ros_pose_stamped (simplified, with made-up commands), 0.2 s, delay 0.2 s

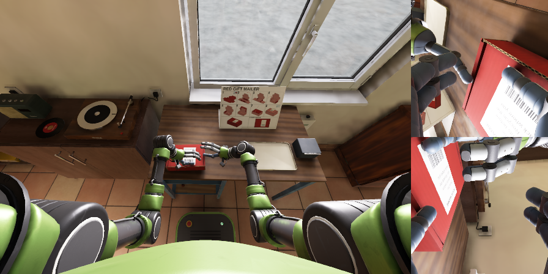R 495 6 138, 19 98 -8, 1 8 100, 99, tips 0 -58 146, 12 58 147, -12 58 147. L 447 60 107, 2 -81 -58, -18 57 -80, 50, tips 0 34 145, 12 -33 147, -12 -33 146. Base. Head 0 58. Camera 97 1 917, 53 0 -85, 0 -100 0
right_pose: {position: {x: 0.4948, y: 0.0065, z: 0.1378}, orientation: {x: 0.067, y: 0.732, z: 0.674, w: 0.067}}
right_gripper: {position: 0.0988}
right_thumb: {thumb_x: 0.0000, thumb_y: -0.0580, thumb_z: 0.1455}
right_index: {index_x: 0.0115, index_y: 0.0579, index_z: 0.1468}
right_middle: {middle_x: -0.0115, middle_y: 0.0579, middle_z: 0.1468}
left_pose: {position: {x: 0.4469, y: 0.0600, z: 0.1071}, orientation: {x: 0.087, y: -0.886, z: 0.455, w: 0.034}}
left_gripper: {position: 0.0500}
left_thumb: {thumb_x: 0.0000, thumb_y: 0.0341, thumb_z: 0.1452}
left_index: {index_x: 0.0115, index_y: -0.0328, index_z: 0.1468}
left_middle: {middle_x: -0.0115, middle_y: -0.0331, middle_z: 0.1463}
base: {forward: 0.0000, left: 0.0000, turn_left: 0.000}
head: {pan: 0.000, tilt: 1.011}

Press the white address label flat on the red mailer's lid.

right_pose: {position: {x: 0.4938, y: 0.0048, z: 0.1388}, orientation: {x: 0.069, y: 0.734, z: 0.673, w: 0.065}}
right_gripper: {position: 0.1259}
right_thumb: {thumb_x: 0.0000, thumb_y: -0.0981, thumb_z: 0.1306}
right_index: {index_x: 0.0115, index_y: 0.0699, index_z: 0.1468}
right_middle: {middle_x: -0.0115, middle_y: 0.0699, middle_z: 0.1468}
left_pose: {position: {x: 0.4469, y: 0.0587, z: 0.1102}, orientation: {x: 0.088, y: -0.883, z: 0.460, w: 0.037}}
left_gripper: {position: 0.0812}
left_thumb: {thumb_x: 0.0000, thumb_y: 0.0612, thumb_z: 0.1442}
left_index: {index_x: 0.0115, index_y: -0.0458, index_z: 0.1468}
left_middle: {middle_x: -0.0115, middle_y: -0.0461, middle_z: 0.1463}
